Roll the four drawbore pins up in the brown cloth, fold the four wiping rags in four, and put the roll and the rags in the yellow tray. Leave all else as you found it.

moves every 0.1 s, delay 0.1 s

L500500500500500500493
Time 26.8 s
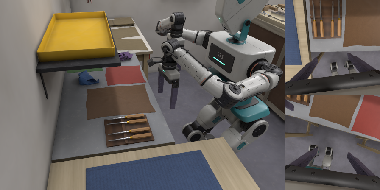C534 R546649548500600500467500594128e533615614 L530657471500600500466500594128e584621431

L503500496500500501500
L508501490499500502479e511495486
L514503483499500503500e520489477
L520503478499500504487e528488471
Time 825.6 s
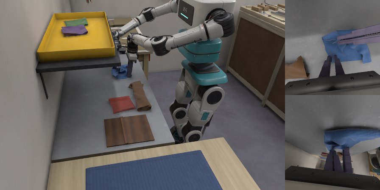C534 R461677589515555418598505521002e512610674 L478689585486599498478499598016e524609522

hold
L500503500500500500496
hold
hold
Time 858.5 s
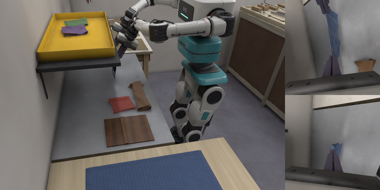C534 R449653611452587485585550518002e516585688 L459654565450586495584550519003e519583499

hold
hold
hold
hold
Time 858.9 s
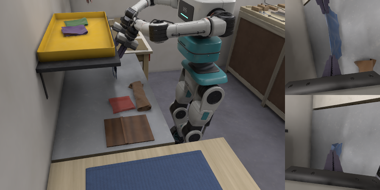C534 R449653611452587485585550518002e516585688 L459654565450586495584550519003e519583499

hold
hold
hold
hold
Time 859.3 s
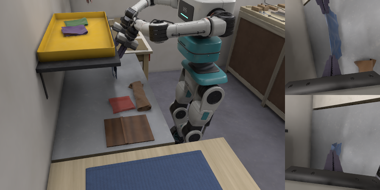C534 R449653611452587485585550518002e516585688 L459654565450586495584550519003e519583499

hold
hold
hold
hold
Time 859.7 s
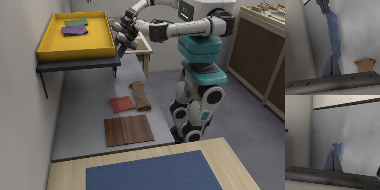C534 R449653611452587485585550518002e516585688 L459654565450586495584550519003e519583499

hold
hold
hold
hold
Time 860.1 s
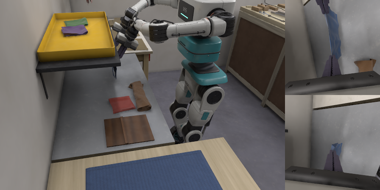C534 R449653611452587485585550518002e516585688 L459654565450586495584550519003e519583499

R496504499500500501500 L496504498
R493509497 L493509497500500501500
R494514497500500501500 L494514497
R497517499 L497517499500501501500
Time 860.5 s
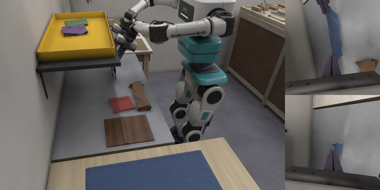C534 R447656611452586485585550518002e515586687 L457656565449586495584551519003e519585499

R503518500 L503518501
R508518501499499501500 L508518502500500501500
R513516503 L513516502500500502500
R516513504499499501500 L516513503
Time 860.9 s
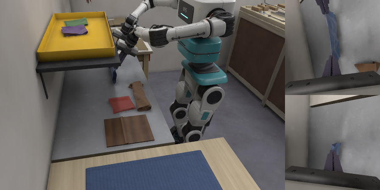C534 R449664611451586484584551518002e515589686 L459664565448585495584552518003e519589500

R517512504499500501500 L517512503501500501500
R517512503499500501500 L517513504501501501500
R516513504498499501500 L516513504e501505500
R516514504498498501500 L516513503500500501500
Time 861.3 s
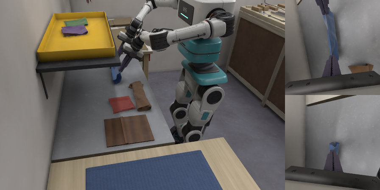C534 R456669612450585482583553518002e519590690 L466670567446584497583553518003e520593499

R516514504498499501500 L516513503500500502500
R515513503498499501500 L515514503
R514514503497499501500 L514514503500500501500
R514515504497499501500 L515515503500501501500
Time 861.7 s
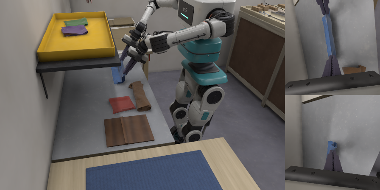C534 R463675614449583478582555518002e524592693 L473676568445583497582555518003e521596499

R515515504498499501500 L514515503501501502500
R514515503499499501500 L514516503
R513516503499499500500 L514516502500500501500
R513515503499499500500 L513515503
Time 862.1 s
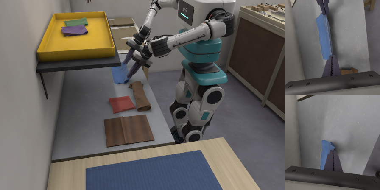C534 R469682615448582475581557517002e528593695 L479682569443582498581557518003e522601500

R510512502499499500500 L510512502500500501500
R507509502499499500500e510509503 L507509501
Re510509503
L501501500500501500500
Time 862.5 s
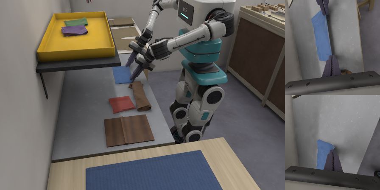C534 R473687616449582473581556517002e531596696 L483687570442581498580557518003e523605501

R499499500500500501500
L500500499500500500500
hold
R500500500500500500510 L499500499500500500510
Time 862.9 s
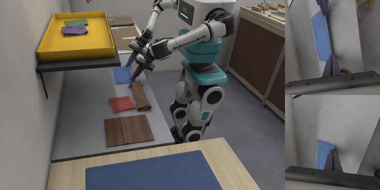C534 R473687616448581473580557517002e532597696 L483687570442581499580557517003e523605501

R498500500500500500506 L498500499500500500506
R497499500500500500510 L496499499500500500510
R497498499 L497498500
R497499499500500500505 L498499500500500500505
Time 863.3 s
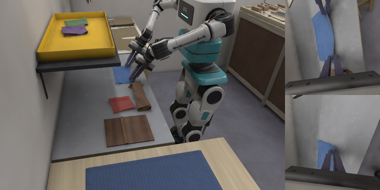C534 R473686616448581473580557517012e532597696 L482687570442582499580557517013e523605501

R499499499
L501499501
R504499501500500498500 L504499501501500498500
R508499502501500496500 L508500502501500496500e499497499
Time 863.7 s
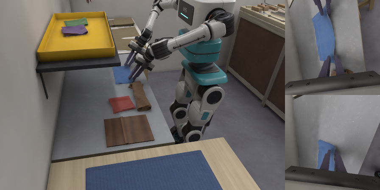C534 R472686616448581473580557517017e531597696 L482686570442582499580557517017e523605501

R513500503501500495500 L512500503501500495500e499497499
R515500503501500494500 L515500504501500494500e499498500
R513498503502501493500 L513498503501500493500
R510495502503501493504 L510495502501500492504
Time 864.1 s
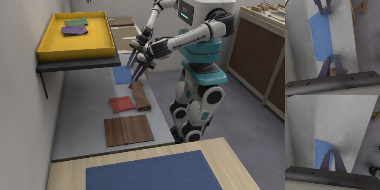C534 R478686617455586475585550518017e532595697 L487686571449586500585550518017e523604500

R507488502504500492500 L508489501501499491500
R507482502504500491507 L507483501502499491505
R506484500504497492500 L505482501502497492500
R503490498505493494505 L503485500503493493500
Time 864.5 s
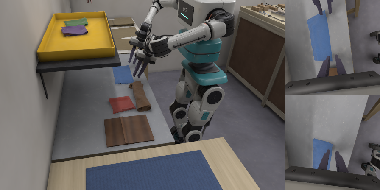C534 R481680618466592480590538520024e531593697 L491681572461592502590538521022e522601498

R501495497506488497500 L502487498504489494500
R500497496506484500504 L501488494505486496504
R500498494506482501500 L501488492505485497500
R499499493506482500505 L502489490505485497500
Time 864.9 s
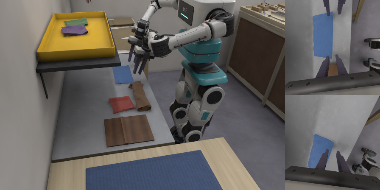C534 R482678617472594482587533538033e528592696 L492675571467594502588530536026e522599496

R498499492506482500500 L502489488506485497500e503497486
R499498491505482500505e488499492 L502490486505485498503
R499498490505482501500 L502491487505486498500
R498499491506482501504 L502493487505486497500
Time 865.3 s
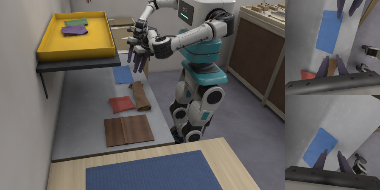C534 R481677613477596483570528566043e523593692 L493670565471596503577522560029e524599490

R498500491506483500500 L501494486505485497500
R498500490506483500505 L501496487505485497504
R499500490505483500500 L502498488506485497500
R499500491505484501503 L501499489506484497500
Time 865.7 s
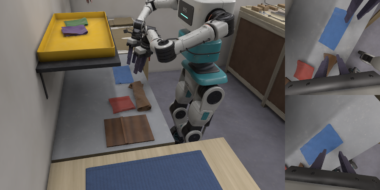C534 R481677608481597486549522584052e518594688 L493668559474597505563513577033e526600483

R499501492505485501500 L500500490506484497500
R499501492504486500504 L500500490506484497504
R498502491504487500500 L500501490506483496500
R498502491504487500504 L499500490506483496500
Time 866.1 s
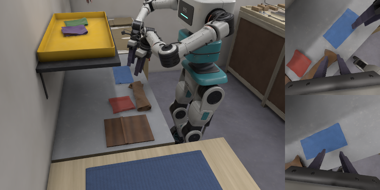C534 R480677605483598489529516594059e513595683 L493667554477597508542503591037e530602478

R498503491504487500500 L498501490506483497500
R499504490504487501504 L497500489506483497504
R499504490505487501500 L497500489506484497500e508501489
R498504490505486500504 L497501490505484497500
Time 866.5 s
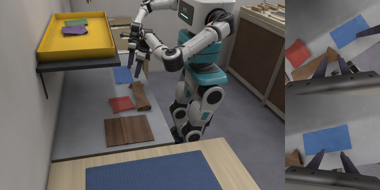C534 R479679601485599492509510599067e509596678 L493668550480597511517492598041e534605473

R498505490504486500500 L497501490505483497500
R499506491504487501504 L496500490506483497505
R498506490504487501500 L496500489506484497500
R498505490504488500500 L496501490506485497500
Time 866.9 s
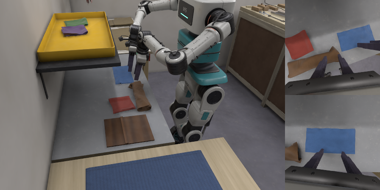C534 R479681596485599496488503599075e504597672 L491668545481597515491483598046e537606469

R499503494502492500500 L498501494504490498500
hold
hold
hold
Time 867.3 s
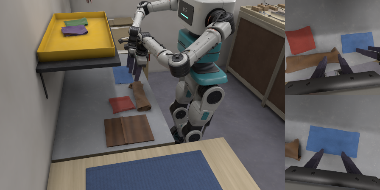C534 R478682594486599497479500598075e502597668 L490668543482597517479479595046e540608467

R499506499
R499511498
R500512498
R500509499
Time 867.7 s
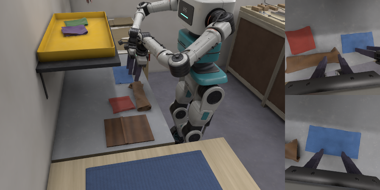C534 R478685594486599497479500598075e502598667 L490668543481597517479479596046e540608467

R499507499
R499506500
R500504500
R500503500
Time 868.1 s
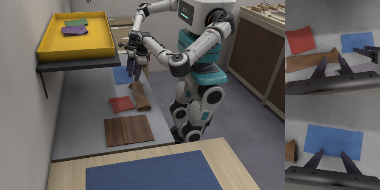C534 R478688593486599497479500598075e502600666 L490668543481597517479479596046e540608467

hold
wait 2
R500501500500500500490
R500501500500500500490
R500501500500500500490
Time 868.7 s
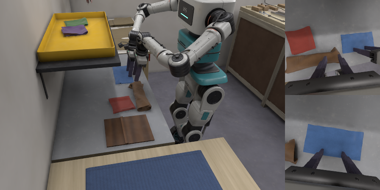C534 R478689593486599497479500598075e502600666 L490668543481597517479479596046e540608467

hold
R500500500500500500490
R500500500500500500490
R500501500500500500490
R500501500500500500490
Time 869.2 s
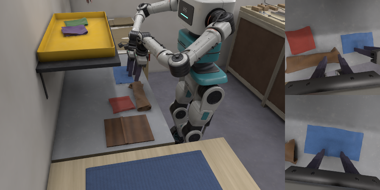C534 R478689593486599497479500598060e502600666 L490668543481597517479479596046e540608467

hold
hold
hold
hold
hold
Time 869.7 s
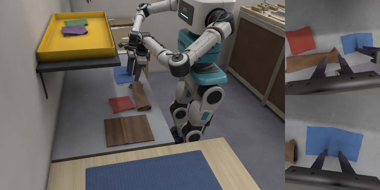C534 R478689593486599497479500598050e502600666 L490668543481597517479479596046e540608467

hold
R500500500500500500490
R500500500500500500490
R500501500500500500504
hold
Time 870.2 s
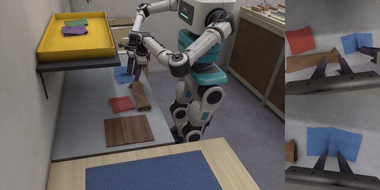C534 R478689593486599497479500598040e502600666 L490668543481597517479479596046e540608467

R500500500500500500494
R500501500500500500490
R500501500500500500490
R500500500500500500490
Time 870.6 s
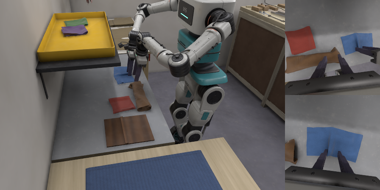C534 R478689593486599497479500598044e502600666 L490668543481597517479479596046e540608467

hold
hold
R500501500500500500492
hold
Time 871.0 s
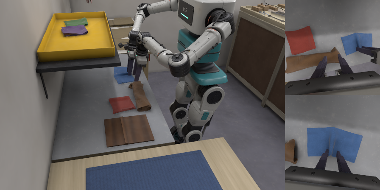C534 R478689593486599497479500598027e502600666 L490668543481597517479479596046e540608467

hold
hold
R500500500500500500492
hold
hold
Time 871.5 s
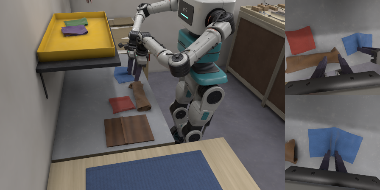C534 R478689593486599497479500598019e502600666 L490668543481597517479479596046e540608467

hold
R500501500500500500492
hold
R500501500500500500493
R500501500500500500493
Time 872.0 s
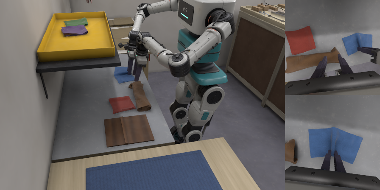C534 R478689593486599497479500598013e502600666 L490668543481597517479479596046e540608467

hold
hold
hold
R500500500
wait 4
R500500500500500500510
R500498500500500500508
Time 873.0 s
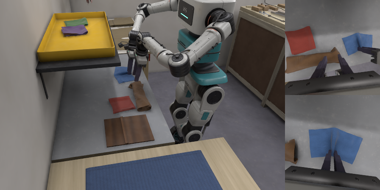C534 R478688593486599497479500598011e502600666 L490668543481597517479479596046e540608467

R499496500
R499494500500500499515
R501490501
R502485502500500500513
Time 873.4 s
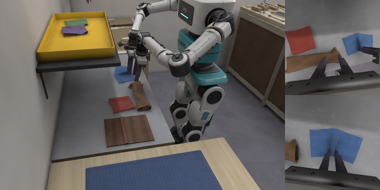C534 R478686594486599497479500598019e502600666 L490668543481597517479479596046e540608467

R502483504
R501484505499501499514
R500487507498507497500 L499500502
R499489510496512495500 L498501504
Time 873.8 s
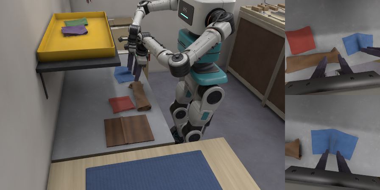C534 R478679595487599496481501598033e503596669 L490668543481597517479479596046e540608467

R497491514495515493500 L497501507
R495493518494516493503 L495502510
R494494521494515493500 L494502512
R492493523495515493500 L493502514
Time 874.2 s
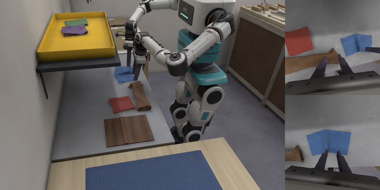C534 R477676601494599492501508600036e507594676 L489669546482597517479479596046e538608469

R492494524495515493500 L492503516
R492495524495515494503 L492503517
R492496522495515494500 L492503517
R492496521495515493500 L492503516
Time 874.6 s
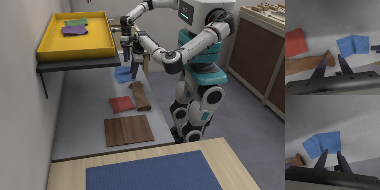C534 R473673613502599483528516595039e513592684 L485670554482597517479479596046e534609476

R493497519495515493500 L491503517
R492498518495515493505 L491503518
R492498518495516493500 L490503520
R491498517494516493500 L489504521
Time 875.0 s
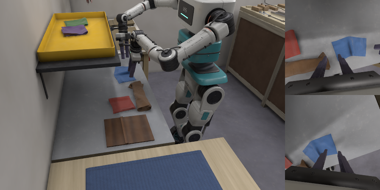C534 R470672621508596474551518584044e518591688 L481671562482597517479479596046e531610483

R491498517494515493500 L489504522
R492498517495515493503 L489504522e492497522
R492498516495515494500 L489505522
R492498513495515494500 L489505522
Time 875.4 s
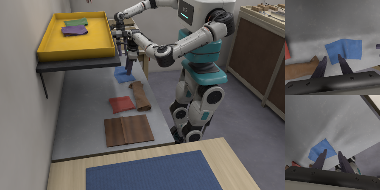C534 R467671627511593465569519570047e521590691 L477673570482597517479479596046e527610493

R493499511495515493500 L490505522
R493499509495515493506 L490505521
R494500507495514494500 L491506521
R494500505495513495503 L491507521
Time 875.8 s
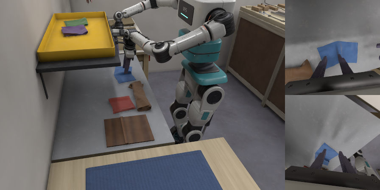C534 R463670632511589455585516551053e522591692 L472675579482597517479479596046e525610504

R494500504495513494500 L490507521
R495501504496513494504 L490507519
R496501502496512494500 L493507515
R497500501496511495500 L495508510
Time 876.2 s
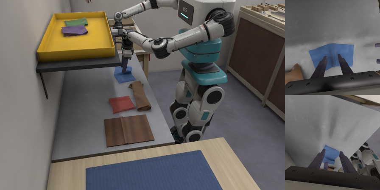C534 R461670635509584446595510530060e523591693 L468679589482597517479479596046e524609516

R498500500497507497500 L497508506
L498508503
L500509501
L500509500
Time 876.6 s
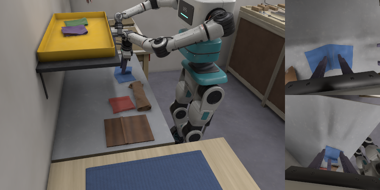C534 R460670635507582442598507521060e524592693 L467682592482597517479479596046e525610521

L500509500
L500508500
L500505500
hold
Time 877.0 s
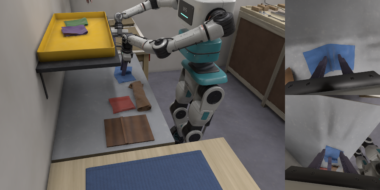C534 R460670635507582443597507521060e524592693 L467686592482597517479479596046e526612522

L500501500
hold
L500500499500500500490
L500500500
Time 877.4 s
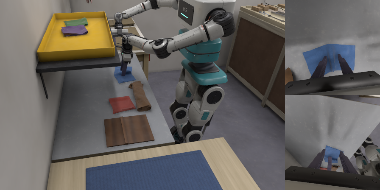C534 R460670635507582443597507521060e524592693 L467686592481597517479479596046e526612522

L500501500500500500481
hold
L500501500500500500491
L500502500
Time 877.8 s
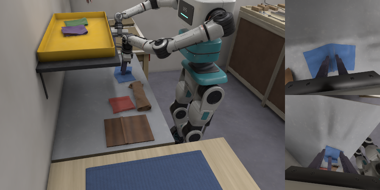C534 R460670635507582443597507521060e524592693 L467687592482597517479479596027e526612522

L500502500500500500491
hold
L500501500500500500494
L500501500500500500494
